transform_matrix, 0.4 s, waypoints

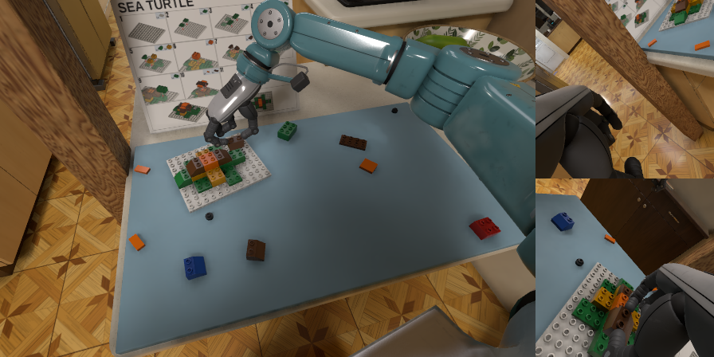R 580 -125 98, -1 -3 -100, -1 100 -3, 16, tips 18 25 107, 18 67 108, 7 45 62. L 431 381 136, 0 0 -100, -91 42 0, 26, tips 16 -18 106, 16 -76 108, 6 -44 74. Base. Head -24 52. Camera 199 -31 471, 56 -25 -79, -41 -91 0
right matrix: -1.000 -0.007 -0.013 0.580 -0.006 1.000 -0.025 -0.125 0.013 -0.025 -1.000 0.098; gripper: 0.016; thumb: 0.018 0.025 0.107; index: 0.018 0.067 0.108; middle: 0.007 0.045 0.062
left matrix: -0.421 -0.907 0.000 0.431 -0.907 0.421 -0.002 0.381 0.002 -0.001 -1.000 0.136; gripper: 0.026; thumb: 0.016 -0.018 0.106; index: 0.016 -0.076 0.108; middle: 0.006 -0.044 0.074
base: 0.000 0.000 0.000
head: -0.419 0.909

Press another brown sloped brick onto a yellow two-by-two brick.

right matrix: -0.994 -0.106 -0.007 0.620 -0.105 0.994 -0.027 -0.064 0.010 -0.026 -1.000 0.087; gripper: 0.001; thumb: 0.017 0.032 0.104; index: 0.019 0.057 0.104
left matrix: -0.421 -0.907 0.001 0.431 -0.907 0.421 -0.003 0.381 0.003 -0.002 -1.000 0.135; gripper: 0.027; middle: 0.006 -0.043 0.074
